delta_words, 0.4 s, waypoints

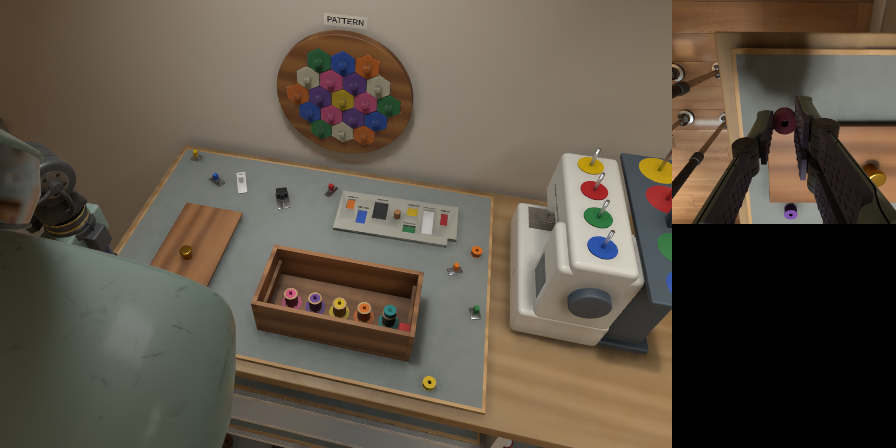R -402 706 491, -1 100 1, 23 -1 97, 18. Base. Camera 788, 0 76 65, 100 0 0

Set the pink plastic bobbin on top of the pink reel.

R right 156 up 33 away 14 tipaway 0 close 8 B500500500
